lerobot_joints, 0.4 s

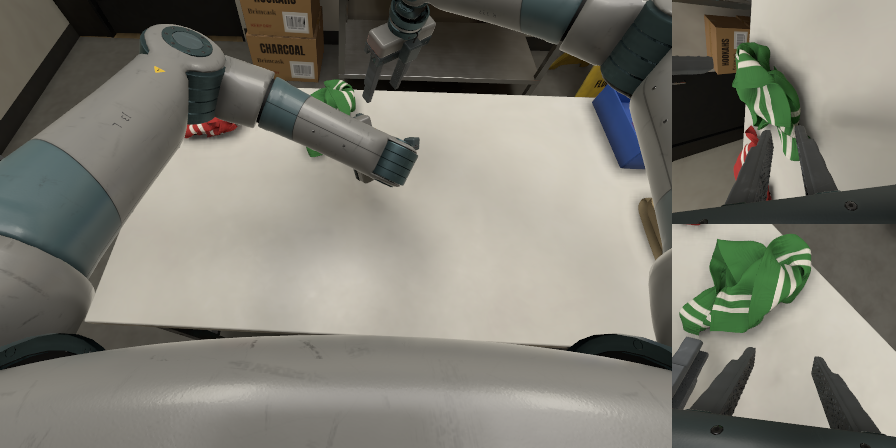R joints 83 25 -90 80 -100 75 -158, 737 -107 943, 17 11 -98, 56 -83 0, 70. L joints 78 0 -116 95 33 -103 45, 651 -2 873, 73 37 -57, -50 -29 -82, 28. Torso joints 756. Base. Head 0 63. Camera 120 -1 1460, 45 0 -89, 0 -100 0
{"right_j1.pos": 83.4, "right_j2.pos": 25.2, "right_j3.pos": -90.0, "right_j4.pos": 80.3, "right_j5.pos": -100.2, "right_j6.pos": 75.0, "right_j7.pos": -157.9, "right_grip.pos": 55, "left_j1.pos": 78.4, "left_j2.pos": -0.5, "left_j3.pos": -116.3, "left_j4.pos": 95.0, "left_j5.pos": 33.4, "left_j6.pos": -103.0, "left_j7.pos": 44.9, "left_grip.pos": 22, "t1.pos": 755.6, "forward.pos": 0.0, "left.pos": 0.0, "turn_left.pos": 0.0, "pan.pos": 0.1, "tilt.pos": 62.9}

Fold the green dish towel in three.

{"right_j1.pos": 83.4, "right_j2.pos": 25.2, "right_j3.pos": -90.0, "right_j4.pos": 80.3, "right_j5.pos": -100.2, "right_j6.pos": 75.0, "right_j7.pos": -157.9, "right_grip.pos": 55, "left_j1.pos": 76.3, "left_j2.pos": -3.1, "left_j3.pos": -119.7, "left_j4.pos": 89.7, "left_j5.pos": 29.8, "left_j6.pos": -101.5, "left_j7.pos": 43.6, "left_grip.pos": 22, "t1.pos": 755.7, "forward.pos": 0.0, "left.pos": 0.0, "turn_left.pos": 0.0, "pan.pos": 0.0, "tilt.pos": 62.8}
